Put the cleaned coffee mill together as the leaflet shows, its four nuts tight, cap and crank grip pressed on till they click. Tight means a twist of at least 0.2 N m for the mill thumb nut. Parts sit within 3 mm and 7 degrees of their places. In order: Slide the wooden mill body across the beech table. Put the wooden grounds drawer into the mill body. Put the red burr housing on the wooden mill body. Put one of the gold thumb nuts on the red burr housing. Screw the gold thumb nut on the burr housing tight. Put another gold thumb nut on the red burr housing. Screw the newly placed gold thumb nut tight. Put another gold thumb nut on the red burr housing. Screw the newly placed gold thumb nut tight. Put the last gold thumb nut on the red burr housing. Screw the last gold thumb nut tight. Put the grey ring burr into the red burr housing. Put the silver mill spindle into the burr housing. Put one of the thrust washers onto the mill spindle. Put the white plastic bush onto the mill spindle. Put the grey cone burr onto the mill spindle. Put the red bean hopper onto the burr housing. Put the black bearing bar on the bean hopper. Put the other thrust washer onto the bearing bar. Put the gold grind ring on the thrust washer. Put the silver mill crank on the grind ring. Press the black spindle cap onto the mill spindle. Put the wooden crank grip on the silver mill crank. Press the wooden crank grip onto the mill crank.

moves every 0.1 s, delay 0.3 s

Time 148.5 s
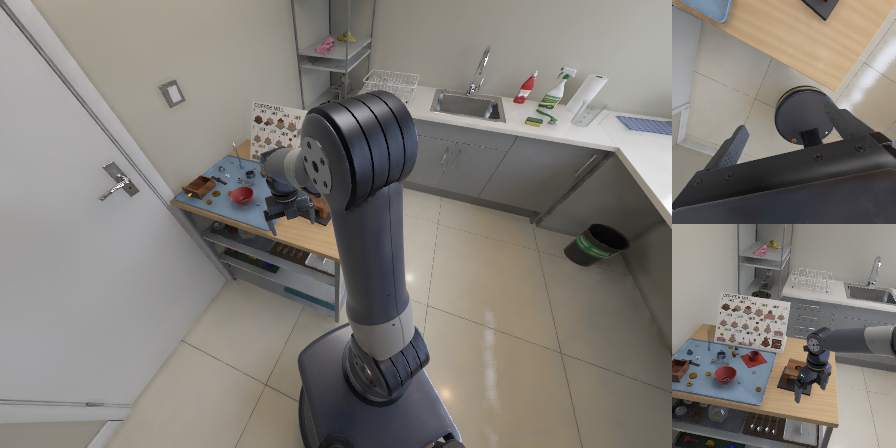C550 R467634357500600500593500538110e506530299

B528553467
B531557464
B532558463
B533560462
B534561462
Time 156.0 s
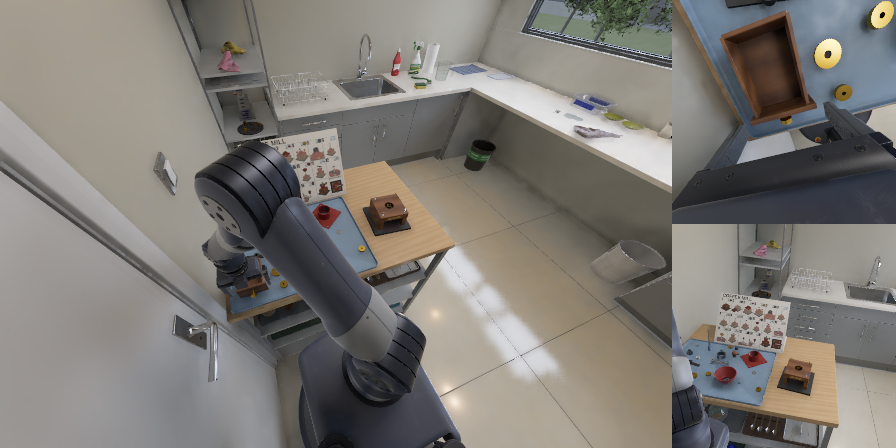C550 R432672324500600500594500534110e474545300

R501509500
R501504500
hold
R501499500500501500473
hold
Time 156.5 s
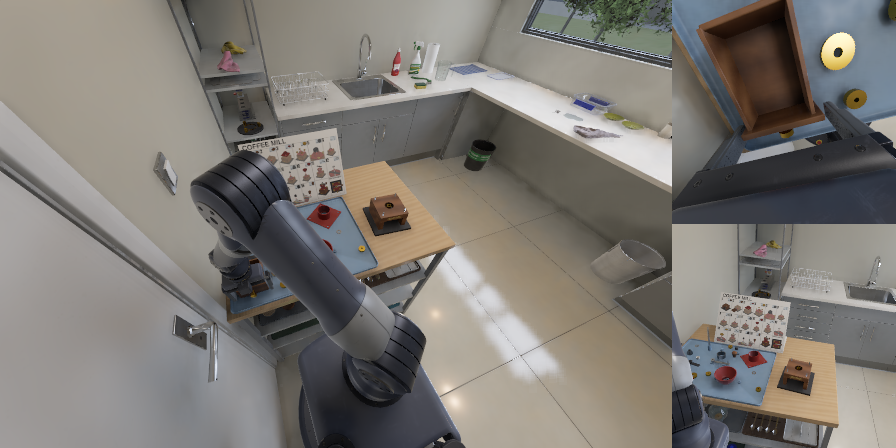C550 R432679324500600500594500534110e470549302

R501500500500500500500
hold
hold
hold
hold
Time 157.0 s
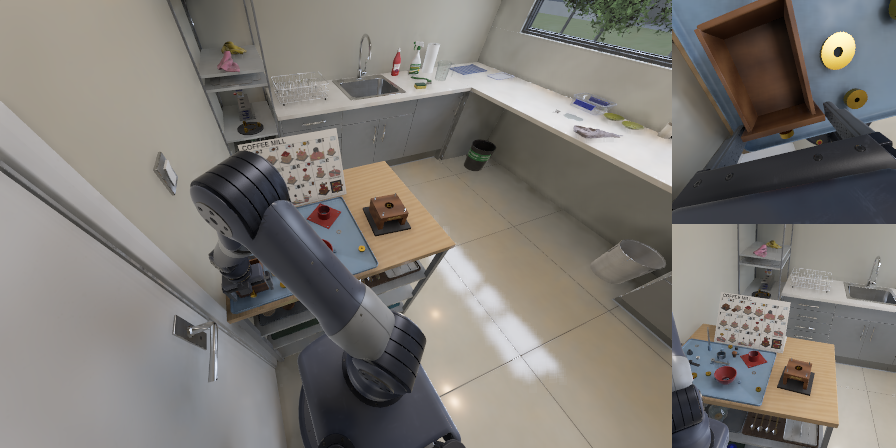C550 R432679324500600500594500533105e470549302

hold
hold
hold
R504487502
R509475506
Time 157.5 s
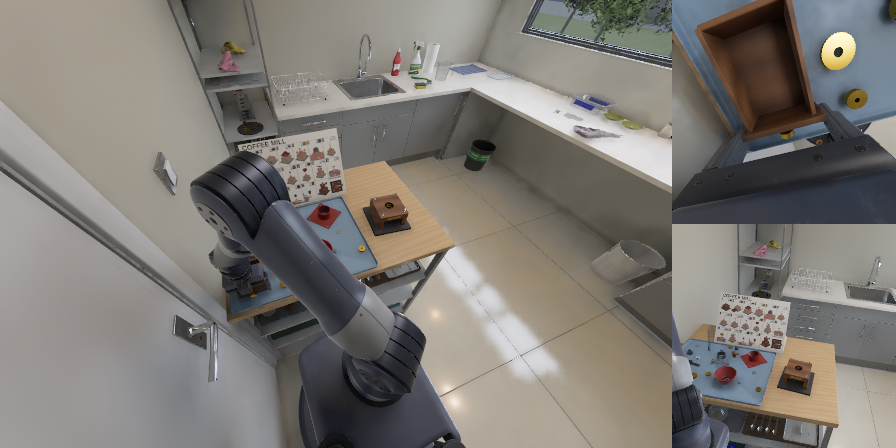C550 R432679324500600500594500533096e470549302

R524471516
R538474526500501500500
R546476532
R548479534500502500500
R550483535
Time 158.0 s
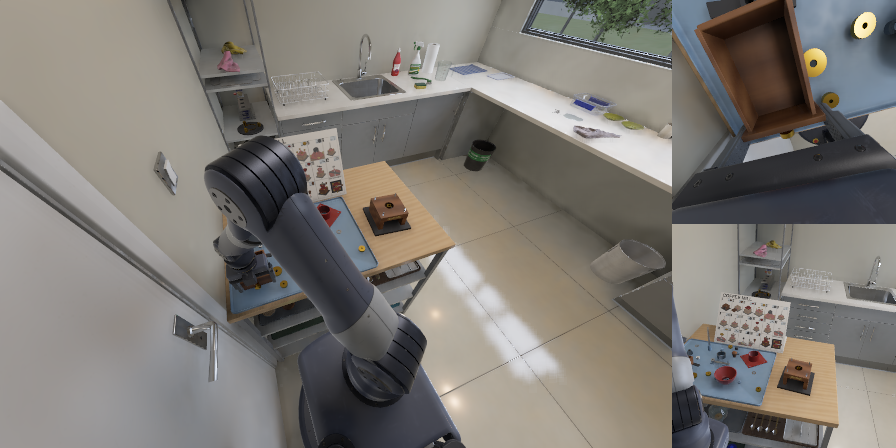C550 R439670329500600500594500533096e477544301

R552487535501502499500
R553492536501502499500
R552497536500502499500
R552500537
R553500537500502500500
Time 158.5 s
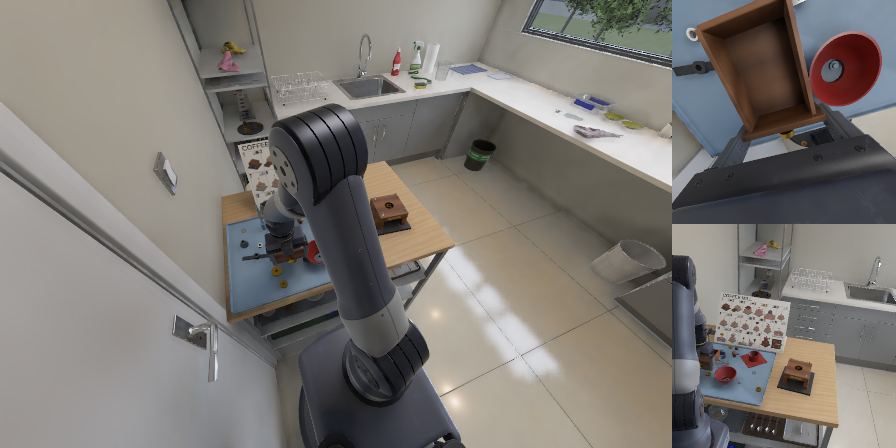C550 R468660349500600500595500530096e498536308

R552500536
R554500537501502499500
R551502536501502499500
R550506534
R545516531500501500500
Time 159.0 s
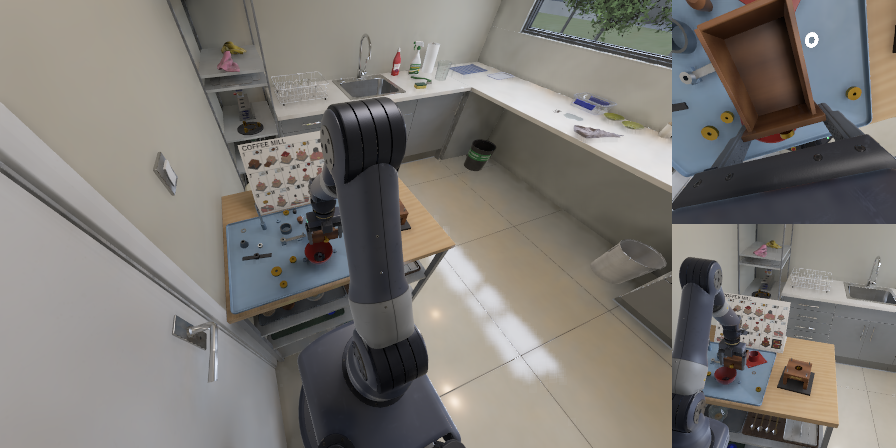C550 R496660370500600499596501526096e511538318

R539524527501502500500
R527523519
R517516511
R507507505
hold
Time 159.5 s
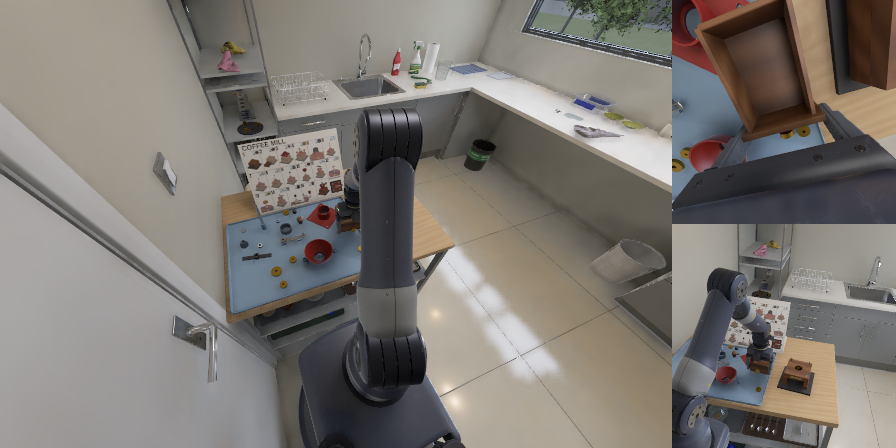C550 R518669385499600500597501524096e522547331

hold
hold
hold
hold
R499499498
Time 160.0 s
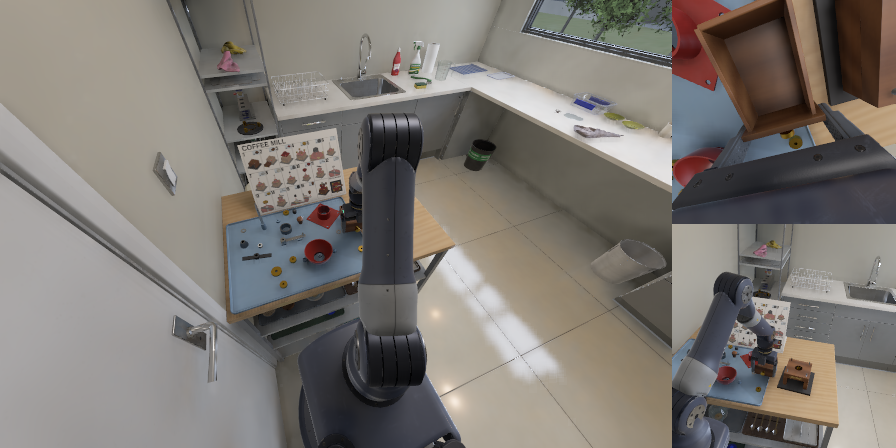C550 R520671387500600500597500524096e522549333

hold
R499500499
hold
hold
hold
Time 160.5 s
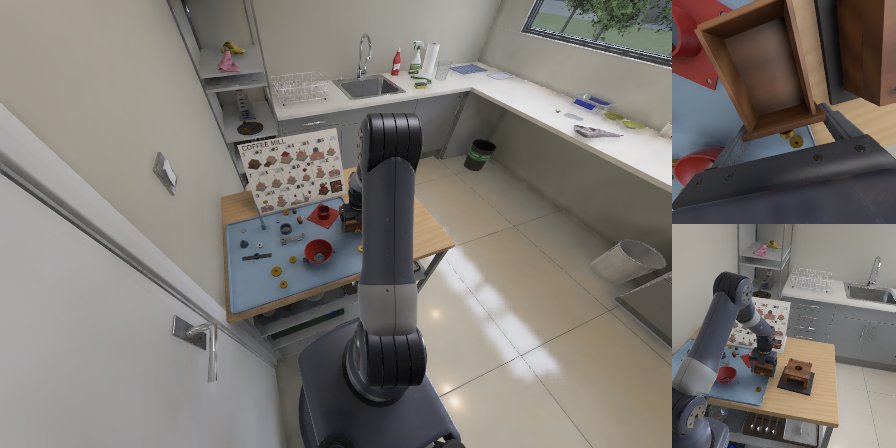C550 R520671386500600500597500524096e522549333

hold
hold
hold
hold
R508488496
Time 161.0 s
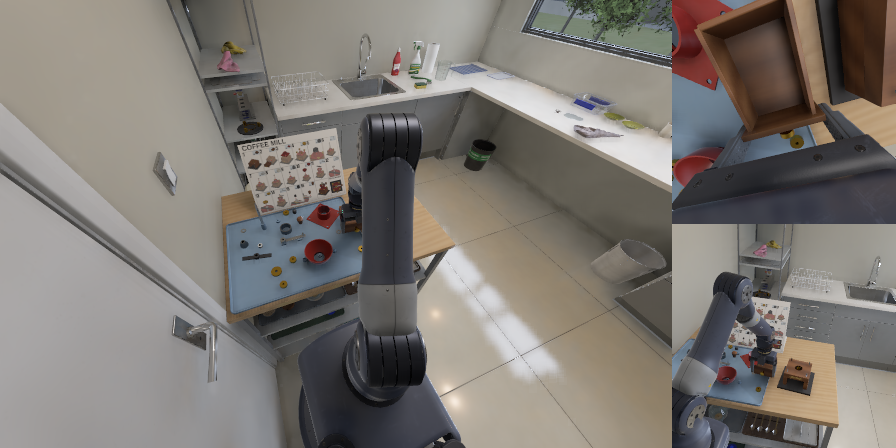C550 R519671386500600500597500524096e522549333

R516475492
R525463487
R533456484
R542463479
R549475475
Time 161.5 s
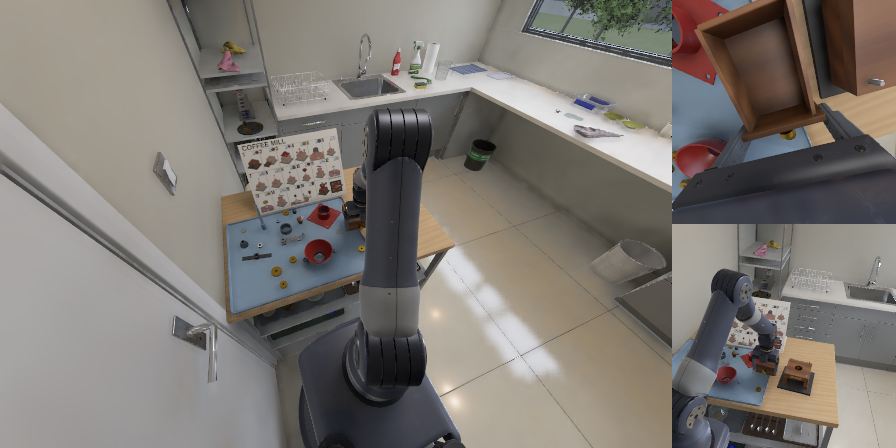C550 R526662383500600501597500524096e526542326

R555487472
R558498471
R551514475
R541530479499500499500
R526544486
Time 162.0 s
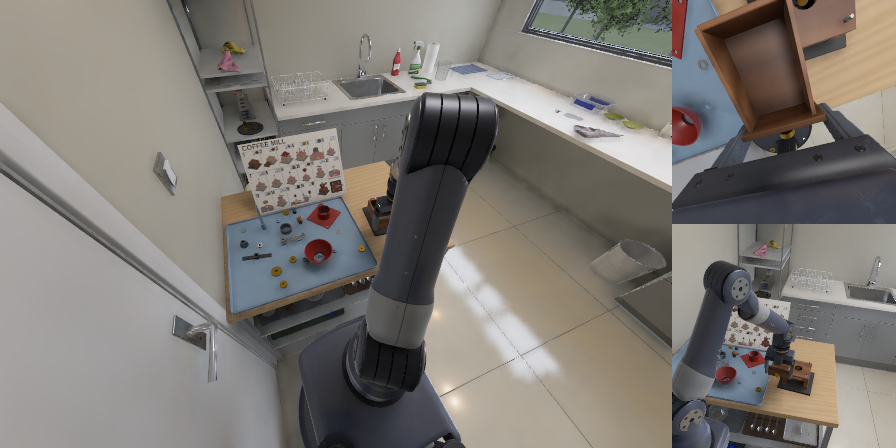C550 R553650370499600501597501524096e537534312

R515551492
R507541496
R504527497
R502514501
R499506505
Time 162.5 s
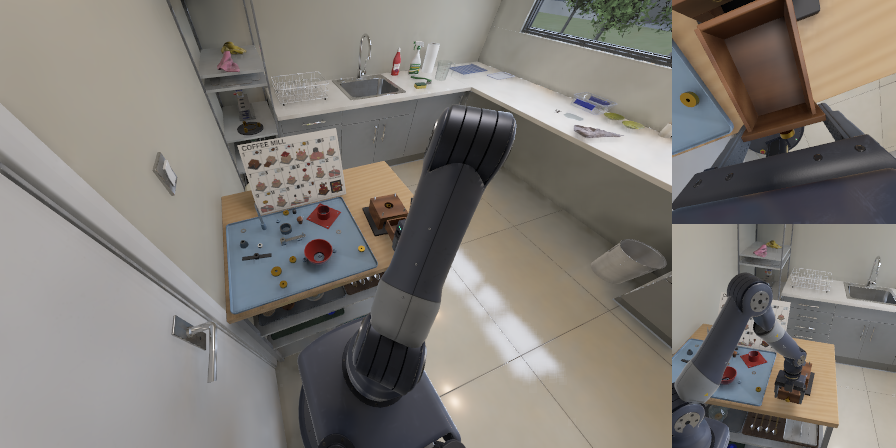C550 R566672364500600499597500524096e547543322

R498502507
R498503506
hold
R499499501
hold
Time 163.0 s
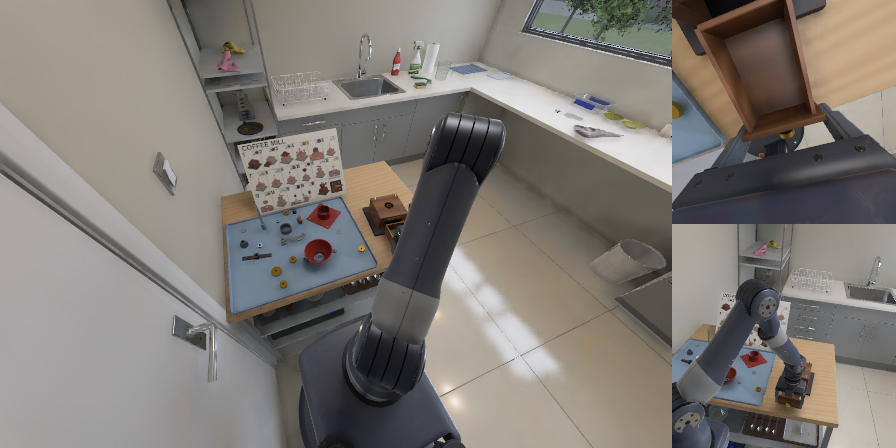C550 R566676366500600500597500524096e549547326

hold
hold
R500500501
R499500503
R499499503
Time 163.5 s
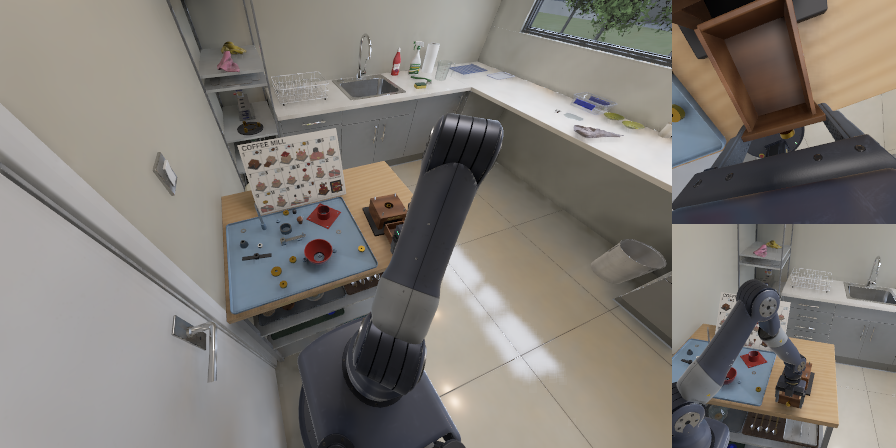C550 R566676367500600500597500524096e549547326

R499499503
R499499503
R499499503
R499500503
R499500504
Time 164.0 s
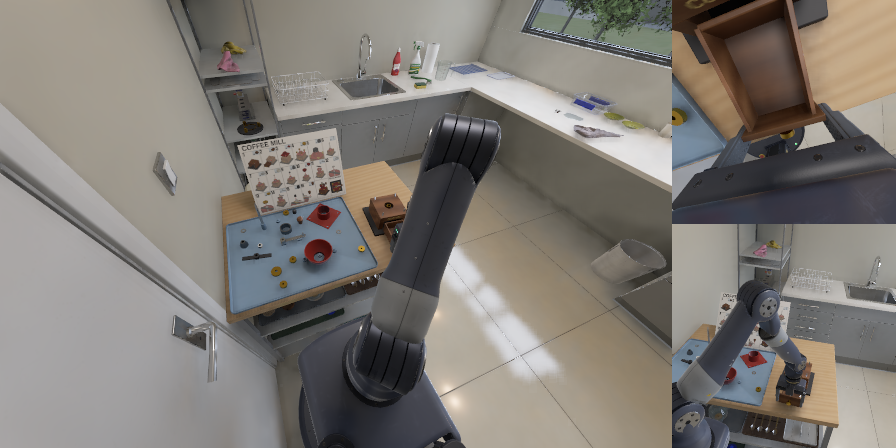C550 R565676368500600500597500524096e548547327

R499499504
R499499503
hold
hold
hold
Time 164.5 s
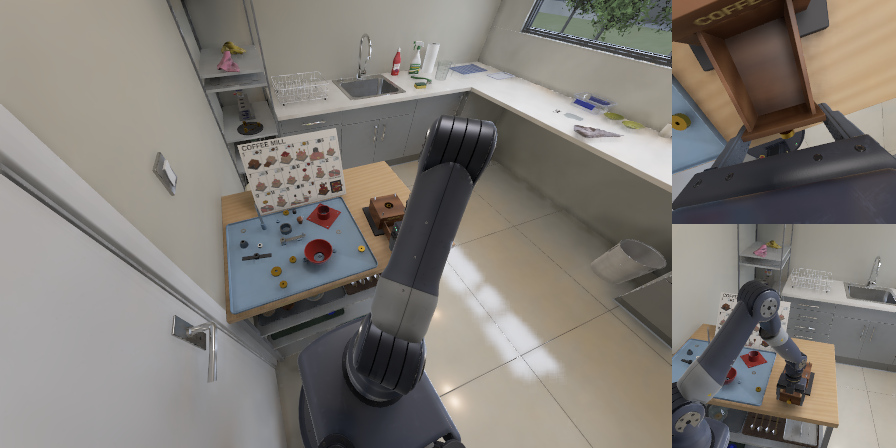C550 R565676371500600500597500524096e548548328

R497499509
R495499520
R493500525
R493500525
R494499525
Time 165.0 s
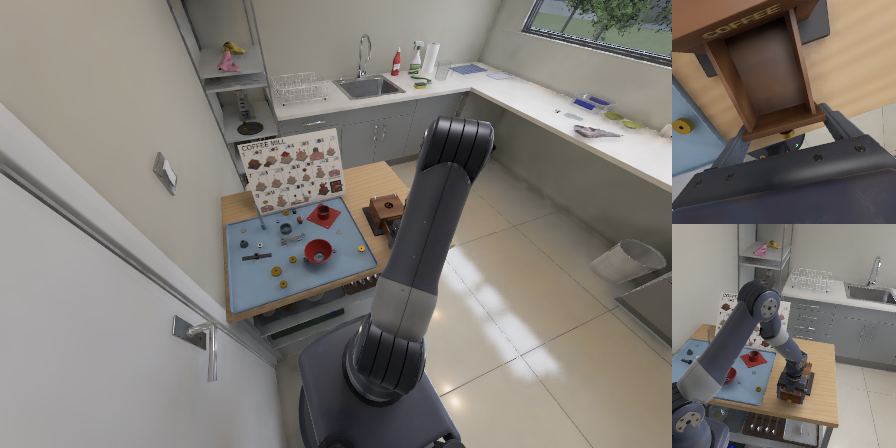C550 R564676375500600500597500524096e547550330

R494499525501500500500
R494499524
R494499521
R496499515
R498500509
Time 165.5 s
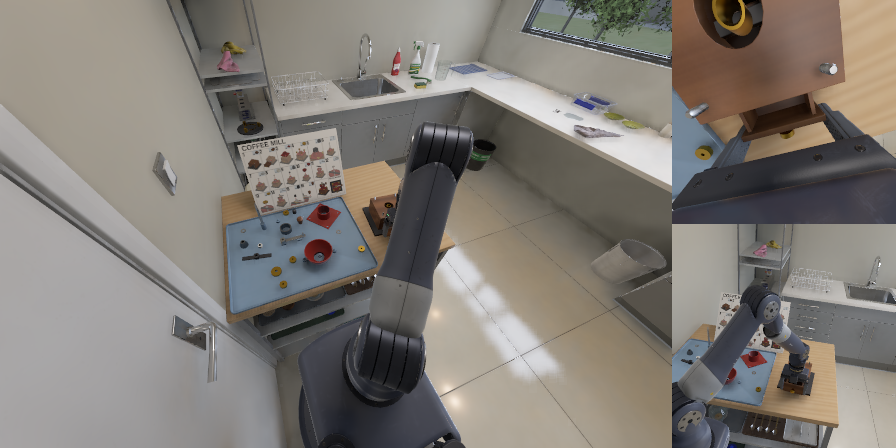C550 R560676389500600500597500524096e544555336

R499499504
hold
hold
hold
R500499500
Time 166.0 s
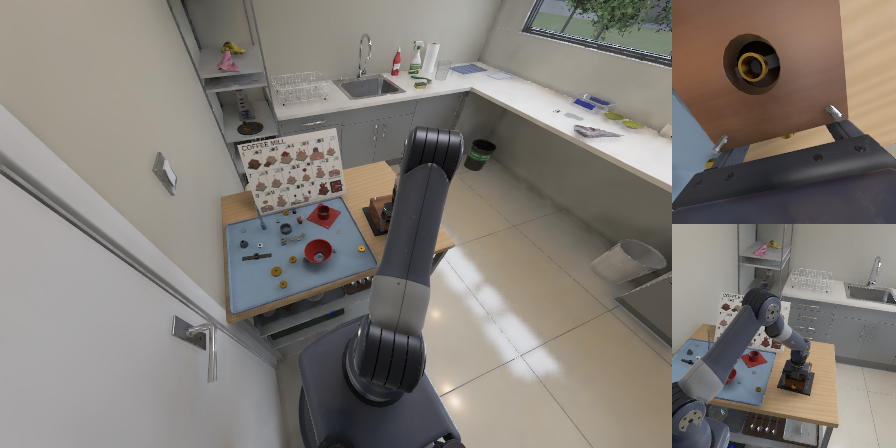C550 R559676394500600500597500524096e544557338

R500499501
R499500502
R499500503
R500499499
hold
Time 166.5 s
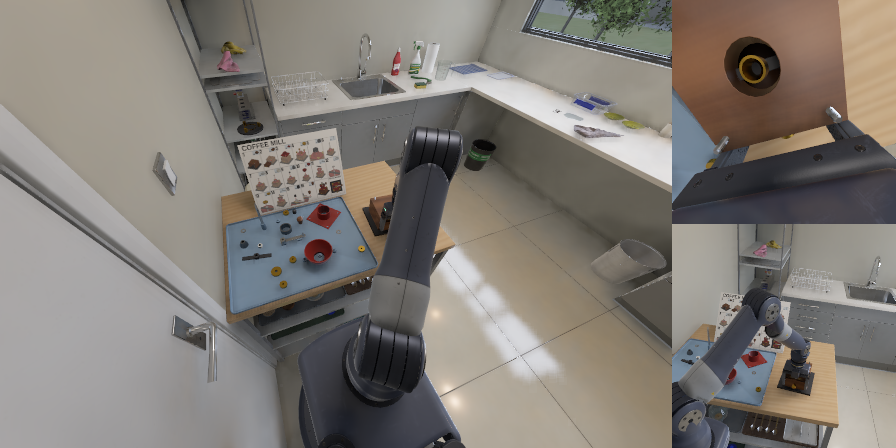C550 R559676394500600500597500524096e544558339

hold
hold
hold
hold
hold
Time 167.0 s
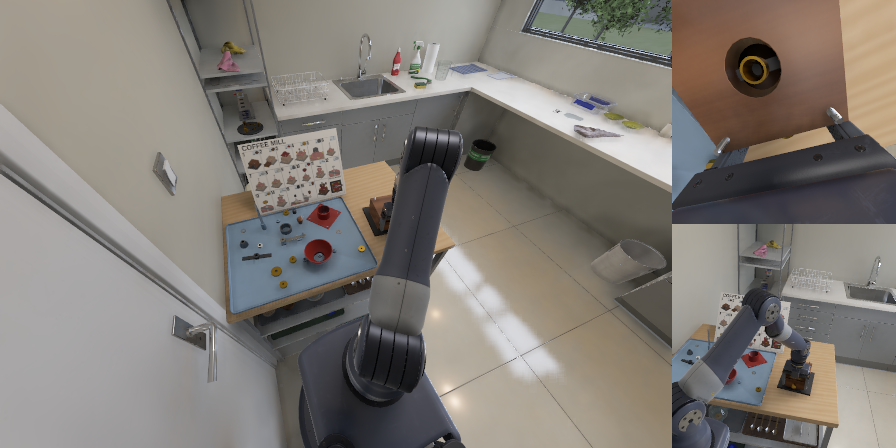C550 R559676394500600500597500524096e544558339

R500499500
R500499501
hold
R499499502
R499499503
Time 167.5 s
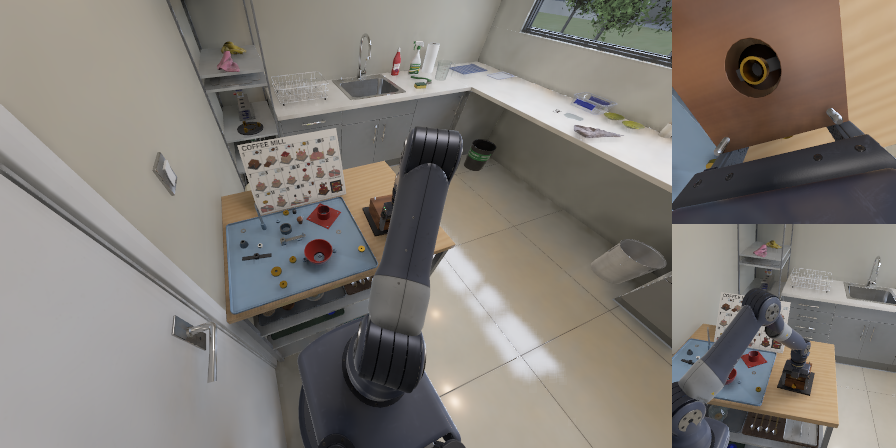C550 R559676395500600500597500524096e544558339

R500499499
hold
hold
hold
hold
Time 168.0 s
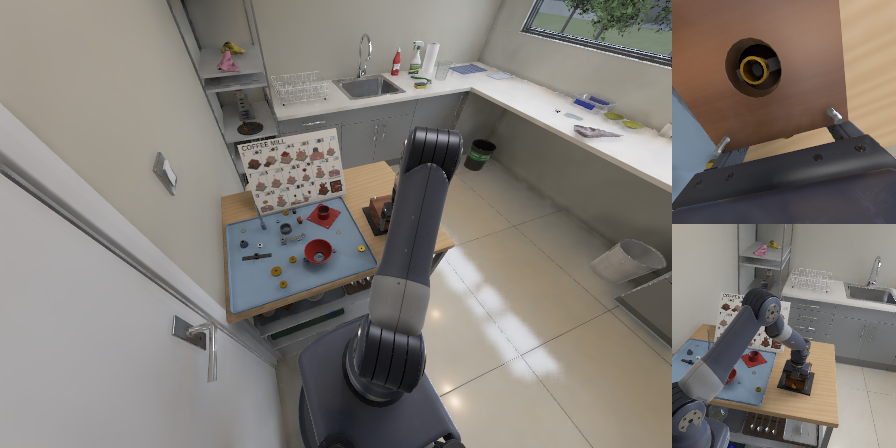C550 R559676394500600500597500524096e544558339

hold
R500499500500500500512
hold
hold
hold
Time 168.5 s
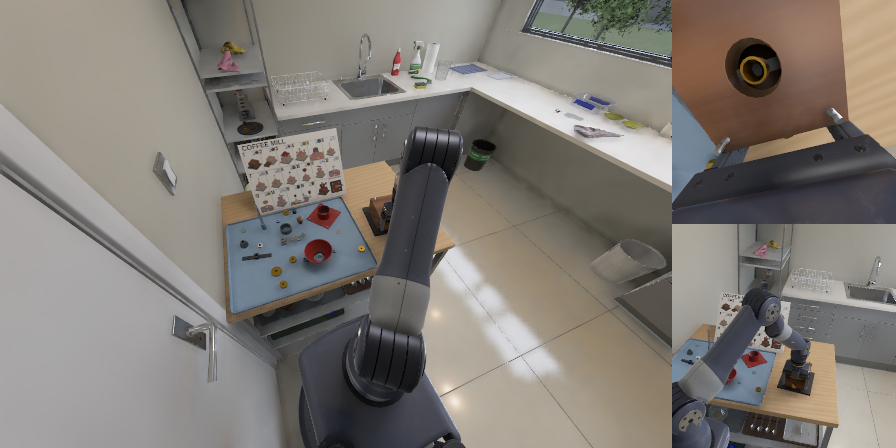C550 R559676394500600500597500524100e544558339

R499497499
R499487499
R500474500
R500460500
R496451501500501500466
